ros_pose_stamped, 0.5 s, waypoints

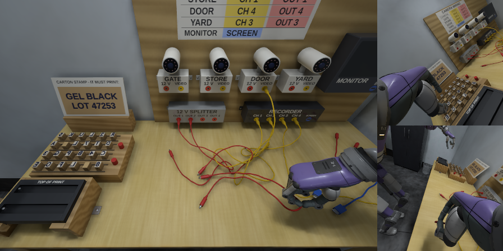R 325 -260 125, -17 -2 -98, 29 95 -7, 0, tips 18 38 107, 19 51 109, 6 45 62, -10 43 56. L 381 460 222, 35 -14 -93, -86 35 -38, 17, tips 15 -24 124, 16 -69 125, 6 -43 74, -10 -40 66. Base. Head 0 43. Camera 177 0 516, 74 0 -68, 0 -100 0
right_pose: {position: {x: 0.3252, y: -0.2597, z: 0.1254}, orientation: {x: -0.152, y: -0.985, z: 0.023, w: 0.085}}
right_gripper: {position: 0.0000}
right_thumb: {thumb_x: 0.0178, thumb_y: 0.0379, thumb_z: 0.1067}
right_index: {index_x: 0.0191, index_y: 0.0506, index_z: 0.1086}
right_middle: {middle_x: 0.0065, middle_y: 0.0453, middle_z: 0.0625}
right_ring: {ring_x: -0.0101, ring_y: 0.0429, ring_z: 0.0556}
left_pose: {position: {x: 0.3813, y: 0.4599, z: 0.2220}, orientation: {x: -0.546, y: 0.815, z: -0.159, w: 0.109}}
left_gripper: {position: 0.0173}
left_thumb: {thumb_x: 0.0151, thumb_y: -0.0241, thumb_z: 0.1241}
left_index: {index_x: 0.0155, index_y: -0.0693, index_z: 0.1251}
left_middle: {middle_x: 0.0064, middle_y: -0.0434, middle_z: 0.0742}
left_ring: {ring_x: -0.0103, ring_y: -0.0402, ring_z: 0.0664}
base: {forward: 0.0000, left: 0.0000, turn_left: 0.000}
head: {pan: -0.001, tilt: 0.742}

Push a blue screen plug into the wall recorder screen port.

right_pose: {position: {x: 0.3274, y: -0.3082, z: 0.0608}, orientation: {x: -0.110, y: -0.989, z: 0.005, w: 0.097}}
right_thumb: {thumb_x: 0.0188, thumb_y: 0.0449, thumb_z: 0.1028}
right_index: {index_x: 0.0211, index_y: 0.0426, index_z: 0.1036}
right_middle: {middle_x: 0.0064, middle_y: 0.0446, middle_z: 0.0632}
right_ring: {ring_x: -0.0101, ring_y: 0.0428, ring_z: 0.0558}
left_gripper: {position: 0.0171}
left_thumb: {thumb_x: 0.0150, thumb_y: -0.0245, thumb_z: 0.1242}
left_index: {index_x: 0.0155, index_y: -0.0694, index_z: 0.1250}
left_middle: {middle_x: 0.0056, middle_y: -0.0434, middle_z: 0.0742}
left_ring: {ring_x: -0.0103, ring_y: -0.0402, ring_z: 0.0666}
